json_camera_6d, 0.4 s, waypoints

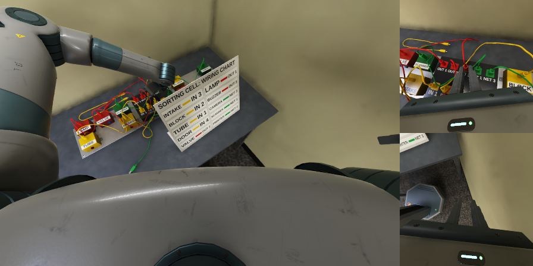R 571 19 398, -3 17 99, 99 -13 5, 28. L -274 -243 746, -54 -5 84, 58 -74 33, 14. Base. Head -3 66. Camera 1469, 0 -41 -91
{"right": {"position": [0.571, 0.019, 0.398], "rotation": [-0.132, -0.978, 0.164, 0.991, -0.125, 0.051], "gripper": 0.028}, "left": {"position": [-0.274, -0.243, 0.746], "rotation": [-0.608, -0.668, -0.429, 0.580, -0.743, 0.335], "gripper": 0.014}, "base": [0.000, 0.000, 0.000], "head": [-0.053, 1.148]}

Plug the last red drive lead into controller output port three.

{"right": {"position": [0.571, 0.019, 0.398], "rotation": [-0.144, -0.976, 0.165, 0.989, -0.136, 0.055], "gripper": 0.028}, "left": {"position": [-0.286, -0.244, 0.753], "rotation": [-0.609, -0.662, -0.436, 0.577, -0.748, 0.329], "gripper": 0.000}, "base": [0.000, 0.000, -0.001], "head": [-0.054, 1.148]}
